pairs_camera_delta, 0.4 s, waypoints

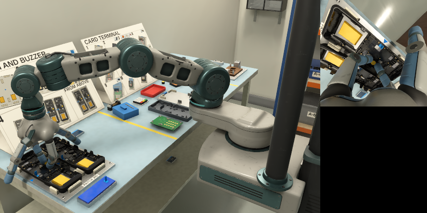R -341 164 924, 2 88 47, -78 -28 57, 12, tips 0 -16 158, 115 0 145, 0 16 157, -115 0 145. Base. Camera 586, 0 -90 -44

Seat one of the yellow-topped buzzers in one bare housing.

position x=+0 y=+1 z=+1 rotation rx=+0.0 ry=+0.0 rz=-0.1 grip=+1 thumb thumb_x=+0 thumb_y=-1 thumb_z=+0 index index_x=+0 index_y=+0 index_z=+0 middle middle_x=+0 middle_y=+1 middle_z=+0 | base forward=+0 left=+0 turn_left=+0.0
